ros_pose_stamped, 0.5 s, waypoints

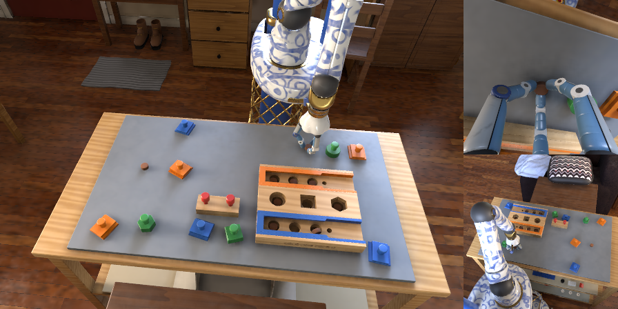R 387 82 27, 1 0 -100, 27 96 0, 18, tips 0 -16 146, 16 9 146, -14 8 146. Base. Camera 1153 -103 843, -65 -6 -76, -10 100 1
pose: {position: {x: 0.3871, y: 0.0817, z: 0.0270}, orientation: {x: 0.138, y: 0.990, z: 0.000, w: 0.003}}
gripper: {position: 0.0177}
thumb: {thumb_x: 0.0000, thumb_y: -0.0165, thumb_z: 0.1463}
index: {index_x: 0.0158, index_y: 0.0090, index_z: 0.1457}
middle: {middle_x: -0.0139, middle_y: 0.0078, middle_z: 0.1460}
base: {forward: 0.0000, left: 0.0000, turn_left: 0.000}

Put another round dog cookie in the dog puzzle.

pose: {position: {x: 0.4247, y: 0.0787, z: 0.0639}, orientation: {x: 0.134, y: 0.991, z: 0.001, w: 0.004}}
gripper: {position: 0.0028}
thumb: {thumb_x: 0.0000, thumb_y: -0.0085, thumb_z: 0.1429}
index: {index_x: 0.0058, index_y: 0.0038, index_z: 0.1407}
middle: {middle_x: -0.0043, middle_y: 0.0027, middle_z: 0.1408}
